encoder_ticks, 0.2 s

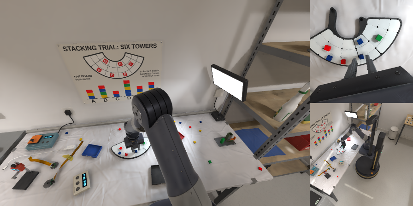R joints -27 49 90 0 41 14, 468 206 43, 1 0 -100, 21 -98 0, 28. Torso joints 470. Base. Head -8 38. Camera 27 142 758, 78 -11 -62, -14 -99 0
1744,2601,3070,2050,2515,2211,28,470,0,0,2048,1958,2480

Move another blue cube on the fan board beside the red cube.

1744,2623,3068,2049,2494,2208,28,470,0,0,2048,1958,2480
